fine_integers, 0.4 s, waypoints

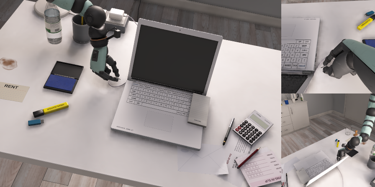R 265 -153 762, 60 -5 -80, -60 -69 -41, 0, tips 14 37 124, 21 54 126, 5 45 65, -12 42 59, -28 39 53. Base. Camera 76 -983 1628, 23 63 -74, 97 -22 11
26518,-15260,76222,-25642,11162,-8880,0,1405,3738,12437,2103,5425,12585,500,4460,6525,-1163,4194,5855,-2756,3948,5305,0,0,0

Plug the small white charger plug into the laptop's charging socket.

26634,-15115,76122,-22849,13815,-10384,0,1558,4477,12238,2001,4712,12340,500,4410,6558,-1143,4121,5868,-2718,3886,5310,-14,-7,7
